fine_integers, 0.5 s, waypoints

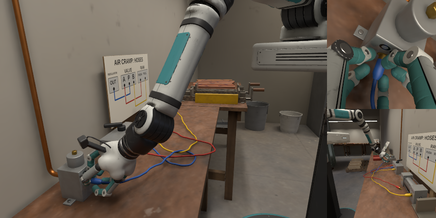R 442 609 53, 70 19 -69, 5 -97 -22, 34, tips 0 -27 145, 13 -4 140, 14 19 145, -12 21 145, -22 -12 144. Base. Camera -11 891 380, 58 -77 -27, -80 -60 -4
44238,60887,5252,-26988,579,-11021,3381,0,-2688,14528,1258,-421,13994,1355,1919,14453,-1180,2129,14483,-2173,-1226,14439,0,0,0

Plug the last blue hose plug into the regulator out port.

42879,60360,6088,-26989,612,-11014,5133,0,-3237,14697,4941,-1596,14887,1913,2626,14686,-2225,2851,14691,-3134,-1007,14626,12,13,-9
